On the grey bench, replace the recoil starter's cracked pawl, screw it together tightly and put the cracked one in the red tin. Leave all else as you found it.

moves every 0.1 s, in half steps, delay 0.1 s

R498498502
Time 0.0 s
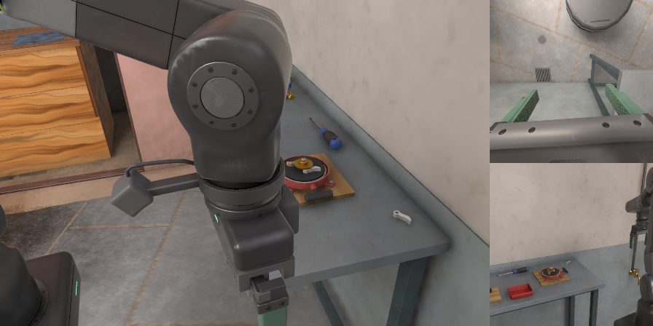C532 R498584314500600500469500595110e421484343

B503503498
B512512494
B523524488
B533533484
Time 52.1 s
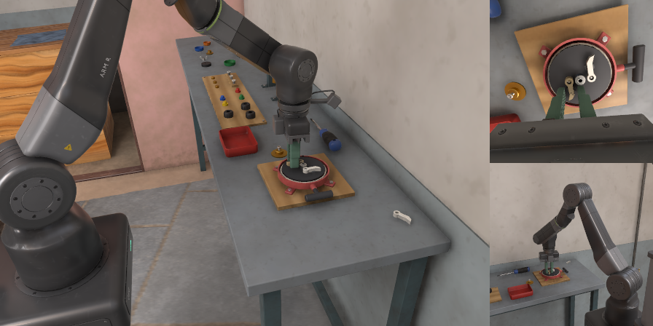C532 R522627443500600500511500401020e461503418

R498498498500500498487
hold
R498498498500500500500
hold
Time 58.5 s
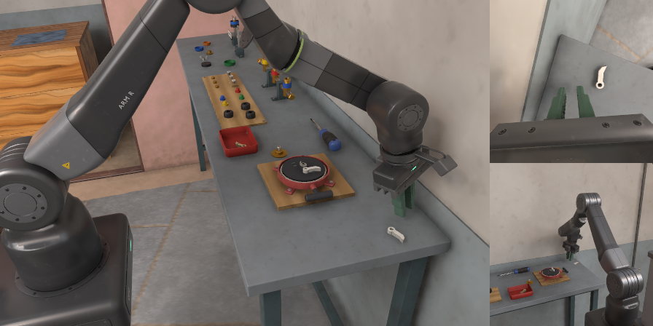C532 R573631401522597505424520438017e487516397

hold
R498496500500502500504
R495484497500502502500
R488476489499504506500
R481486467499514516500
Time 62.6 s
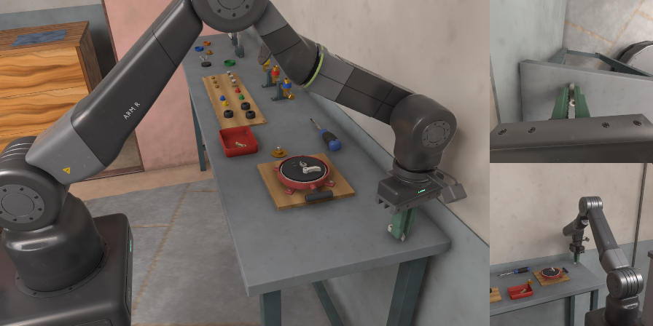C532 R567632389500600500409500458008e491520392

R484432515500556500500
R464446541500570500500
R442470569500578500500
R430486585500580500500
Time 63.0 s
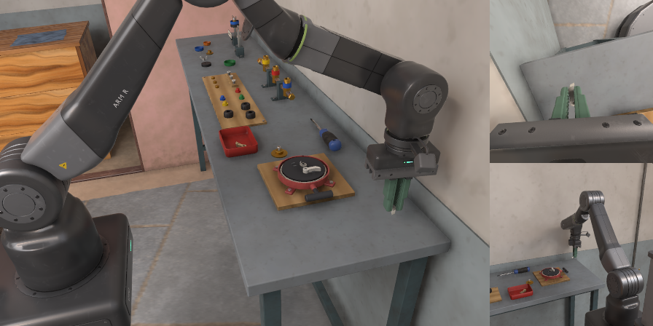C532 R562622395500600500400500500008e485514393

R426494586500578500500
R426498586500576500500
R426498586500576500500
R426498586500576500500
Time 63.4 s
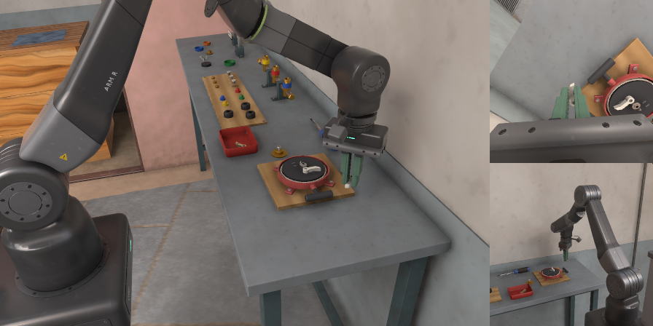C532 R546621415501600500417501556008e474506402

R426498584502576500500
R426498584502574500500
R429498581500572502500
R440502567500560502500
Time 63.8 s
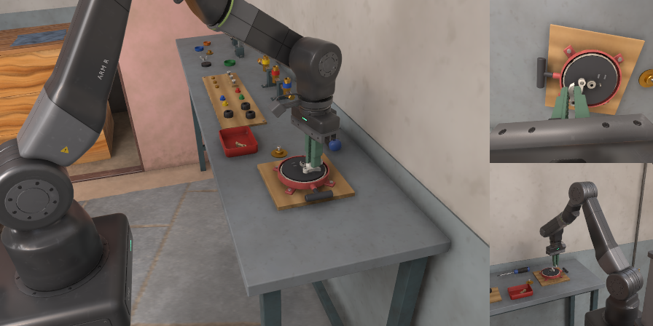C532 R529620434501600500461500592008e464501411

R456504550502546500500
R476510525502526500500
R492516508502510500500
R498512500
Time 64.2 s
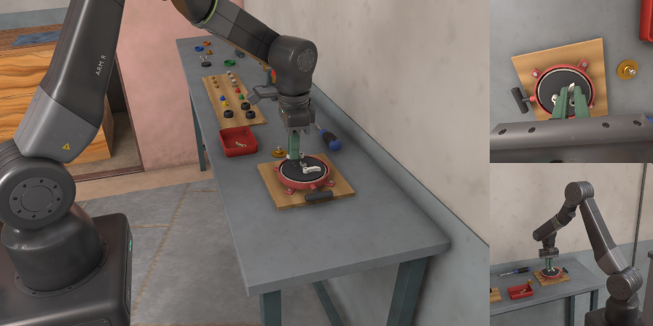C532 R522623443500600500489500599008e459501416

hold
hold
hold
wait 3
R499498496
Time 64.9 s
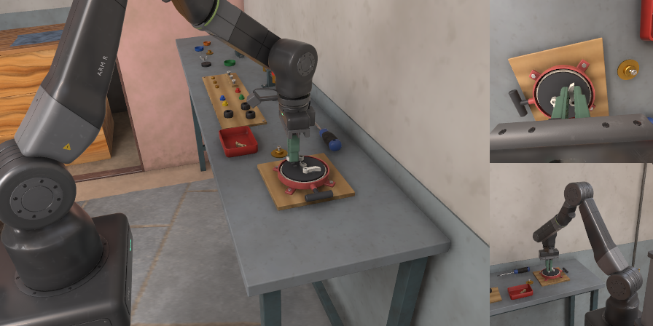C532 R522624443500600500489500599008e460501417

hold
hold
hold
R498502500
R498506500
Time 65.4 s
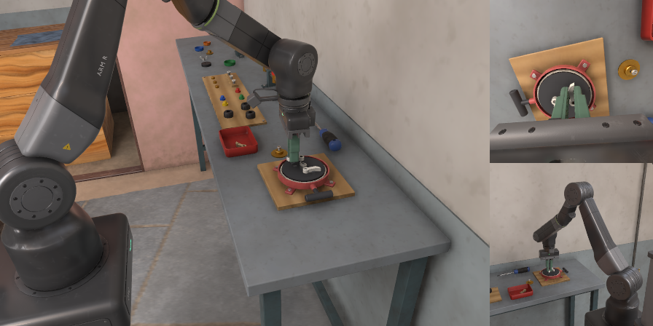C532 R522624443500600500489500599008e460501416

R498508500
R498508498
R498508498
R498506498
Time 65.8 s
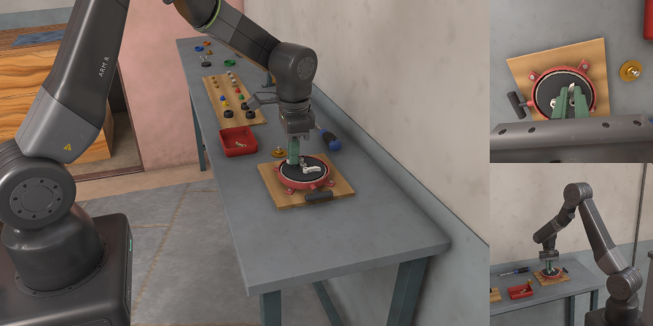C532 R522626443500600500489500599008e461502417

R498506498
R498504498
R498502500
hold
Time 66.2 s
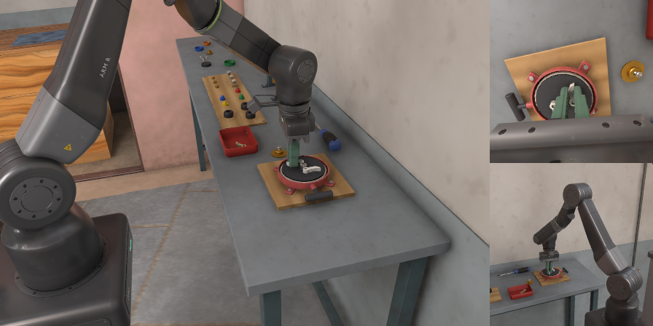C532 R522627443500600500489500599008e461503418

hold
R498498498
hold
hold
hold
R498498500500500500508
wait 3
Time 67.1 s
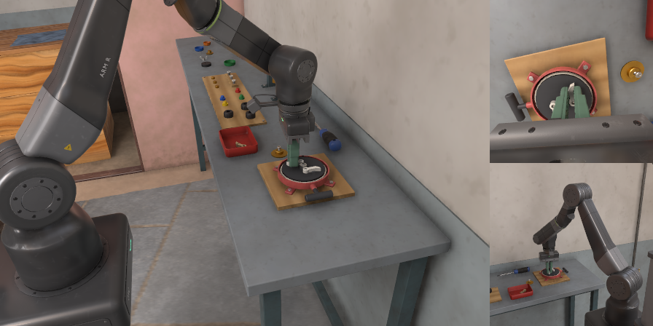C532 R522627443500600500489500599008e461503418

hold
hold
R498494498500498500500
R498482498500492500500
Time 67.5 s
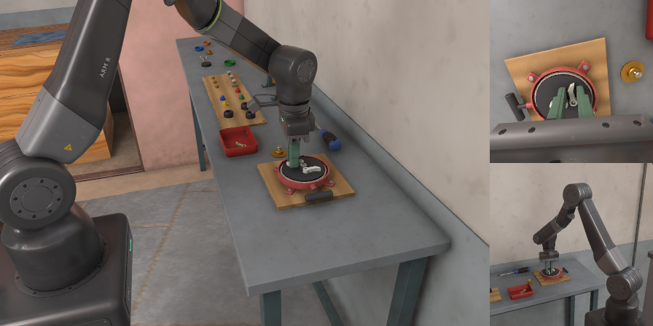C532 R522626443500600500489500599016e461502418

R498472502500478498517
R495470511500454498500
R492476527500432500500
R490488545500420500500
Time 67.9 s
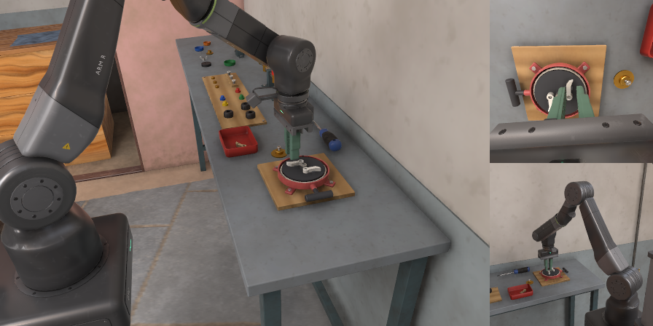C532 R521621445500600500464500593016e459500417

R487498559500416500500
R484502562500414500500
R484502562500414500500
R485502560500414500500
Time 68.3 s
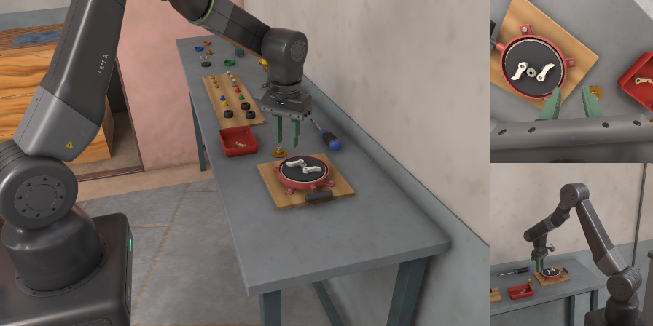C532 R518621458500600500415500552033e457502422

R485504558500414500500
R487510552500414500500
R491518541502420500500
R495526521502432500500
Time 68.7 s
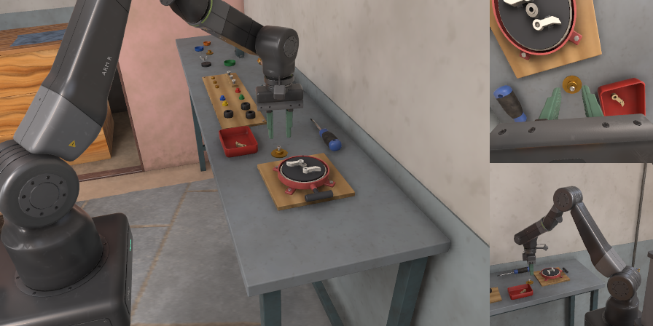C532 R516623471500600499401500489033e456506429

R497528505500448500500
R498522500500470500500
R498516500502488500500
hold
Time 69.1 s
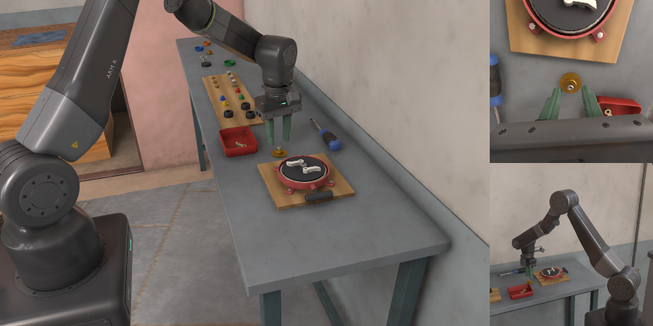C532 R515629473500600500410500457033e458510433

R498500498
hold
hold
R501514496500500500495
R501530496
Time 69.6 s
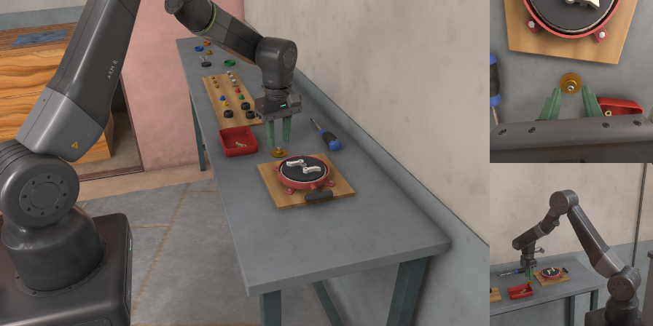C532 R515630473500600500410500457033e458510433

R500532498
R498522498
hold
hold
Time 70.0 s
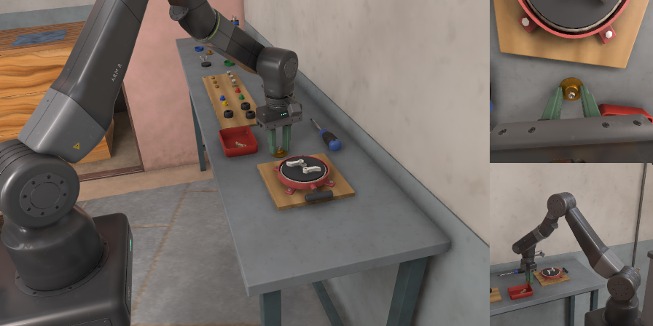C532 R515636473500600500410500457028e460513435

R498498498500500500487
hold
hold
hold
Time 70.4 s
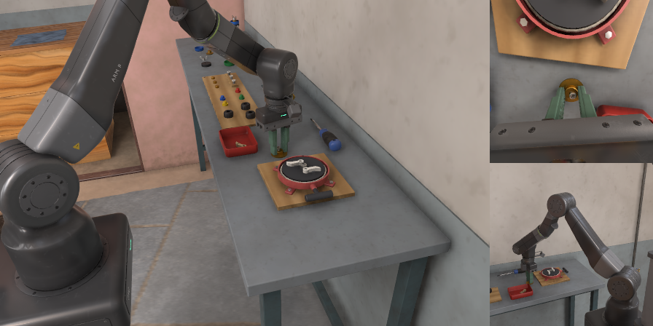C532 R515636473499600500410500457021e460513436

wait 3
R498496498
R498494498
R498494498
R498494498
R498492498
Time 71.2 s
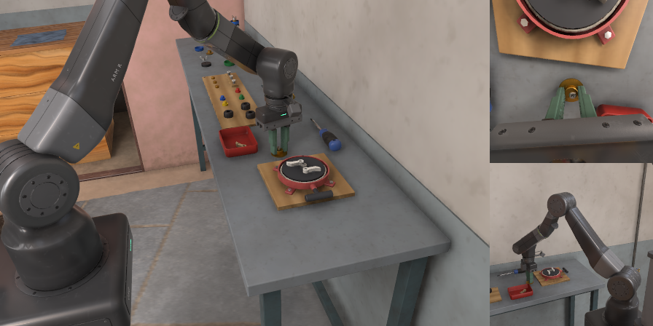C532 R515636473499600500410499457021e460513435

R498490498
R500486498500496498500
R500468498500480498500
R499450496500460500500
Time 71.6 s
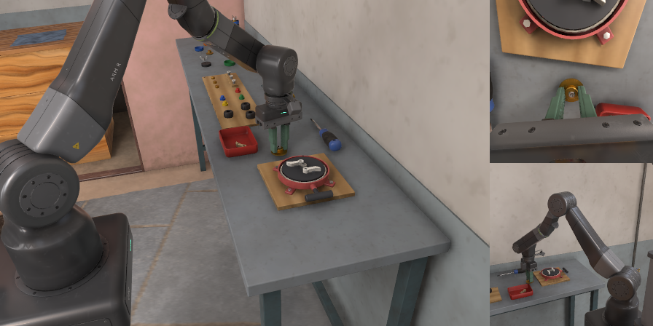C532 R516633473500600500411500454021e459511434

R503438484500438500500
R509436469500422500500
R519454441500412500500
R528476418500408500500
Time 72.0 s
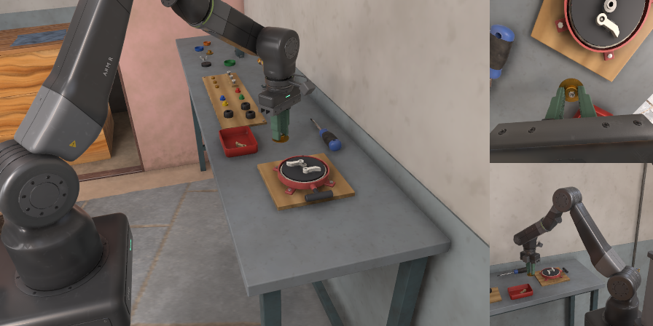C532 R517622470500600500438500421021e456505429

R533490403500408500500
R532496401500410500500
R529500412500420500500
R524502429500436500500
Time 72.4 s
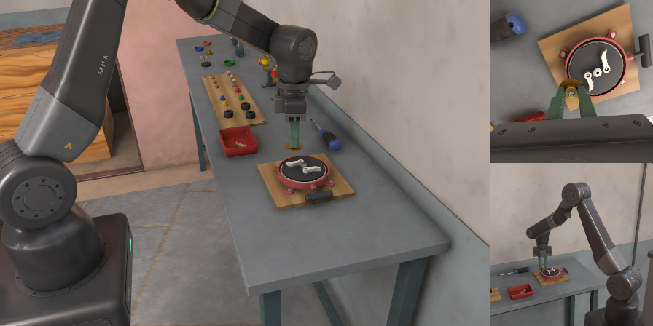C532 R524619450500600500503500400021e459501418

R513508458498462500500
R502516482498484500500
R499512496
hold
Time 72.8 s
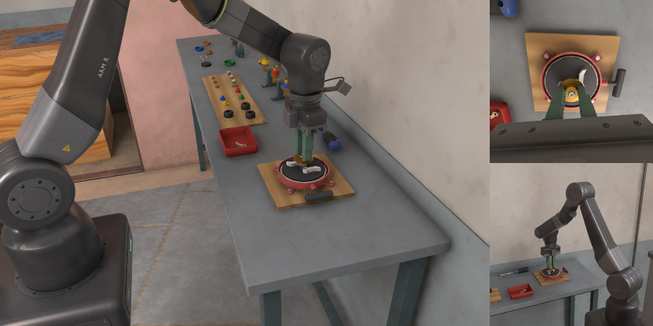C532 R527621440500600500535500406021e462502415

hold
hold
R498500500502500498509
R498502500
R498502500500500500500
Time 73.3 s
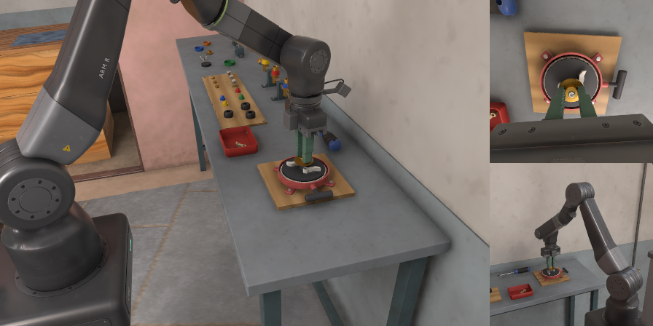C532 R527622440500600500535500406021e462502415

R498502500
hold
R498500498
R498500498500500500509
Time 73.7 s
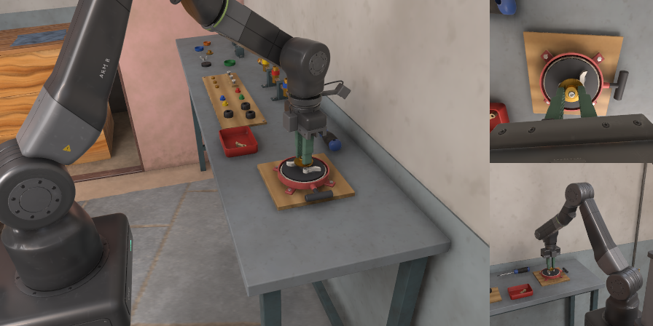C532 R527622440500600500535500406021e463502415

hold
hold
hold
R498492498
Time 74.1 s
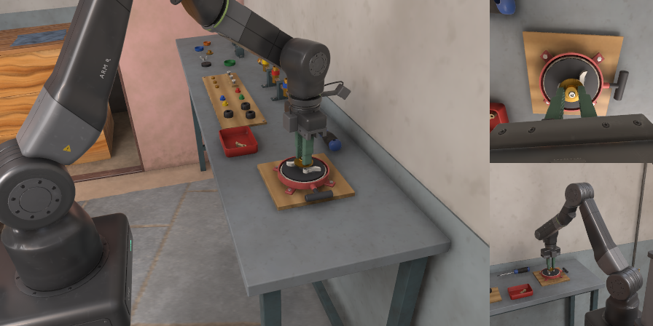C532 R527623440500600500535500406021e463502415

R498488498
hold
R498496500
hold
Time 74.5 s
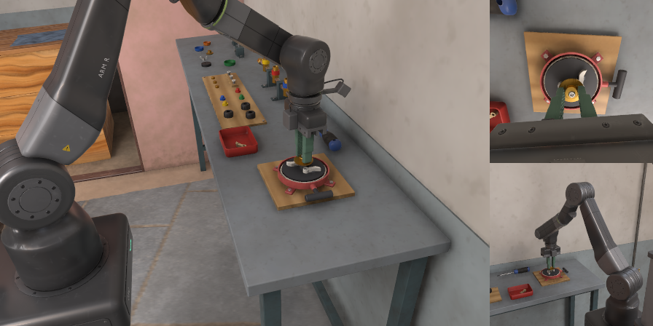C532 R527621440500600500535500406021e462502415

hold
hold
R494484507500502500504
R491472521500506500500
R481478551500512500500
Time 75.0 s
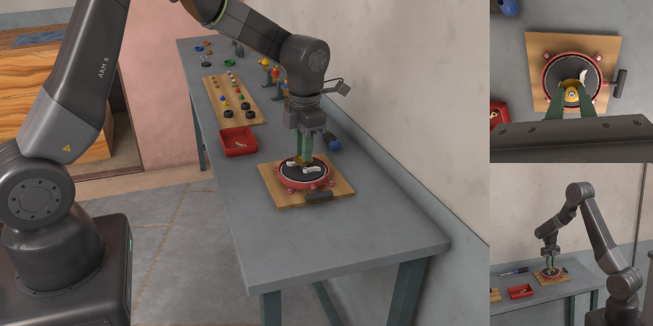C532 R527620441500600500534500406021e461501415

R470494580500520500500
R464500599500524500500
R462504600500524500500
R466520589502526500500
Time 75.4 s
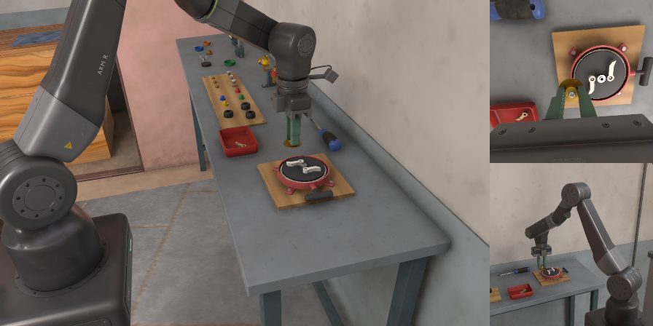C532 R521618457500600499521500402021e457502422

R472540572502526500500
R483556541500522500500
R493560513500518498500
R498546498502512498500
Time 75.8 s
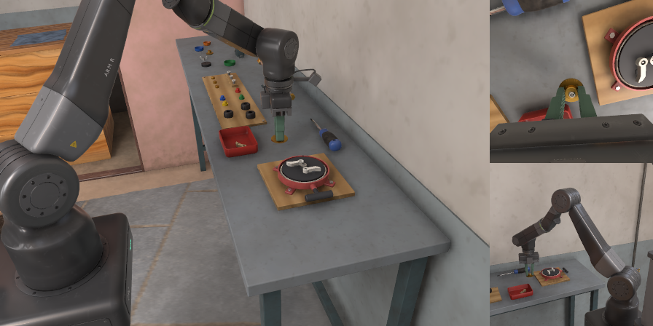C532 R515626473500600499503499400021e457508432

R499530496502506500500
R498520498
R498516498
R498508498
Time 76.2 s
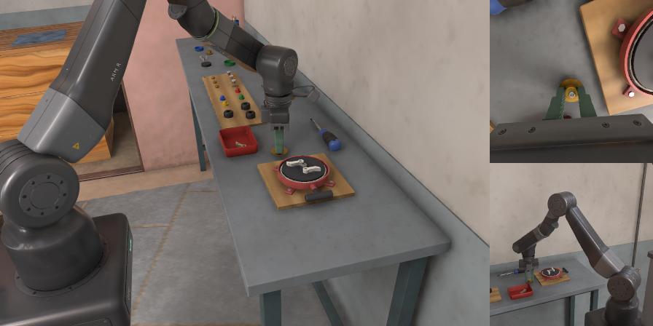C532 R515635473500600500497500400021e460512435

hold
hold
R498496498
R498494498
R498492498
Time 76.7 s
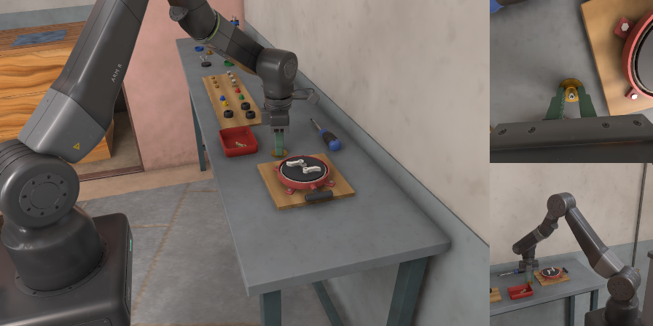C532 R515636473500600500497500400021e460513435

R498490498
R498488498
R498484498
R498470498500496500500
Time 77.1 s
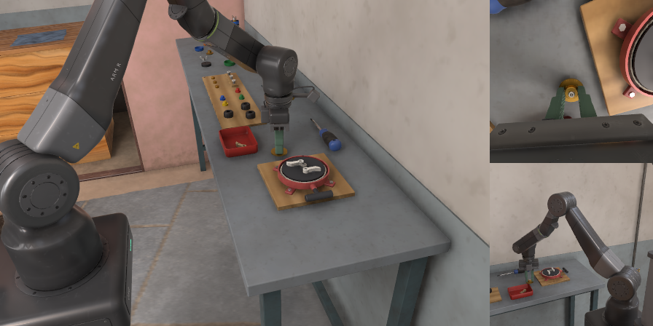C532 R515634473500600500497500400021e460512435

R499454494500490500500
R504438480500482500500
R512432462500476500500
R523452431500474500500
